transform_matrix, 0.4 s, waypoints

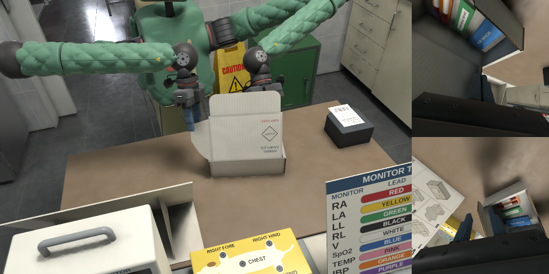R 705 -111 184, 38 -7 -92, -66 67 -32, 36. L 762 127 151, 71 -8 -70, -1 99 -13, 2. Base. Camera 1475 -289 832, -72 20 -67, 33 94 -8
right matrix: -0.643 -0.664 0.382 0.705 -0.736 0.674 -0.068 -0.111 -0.212 -0.325 -0.922 0.184; gripper: 0.036
left matrix: -0.702 -0.010 0.712 0.762 -0.099 0.992 -0.083 0.127 -0.705 -0.129 -0.697 0.151; gripper: 0.002
base: 0.000 0.000 0.000

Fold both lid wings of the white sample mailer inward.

right matrix: -0.609 -0.698 0.378 0.707 -0.769 0.635 -0.066 -0.112 -0.194 -0.331 -0.924 0.179
left matrix: -0.693 -0.011 0.720 0.762 -0.096 0.992 -0.078 0.127 -0.714 -0.123 -0.689 0.151; gripper: 0.000
base: 0.000 0.000 0.001
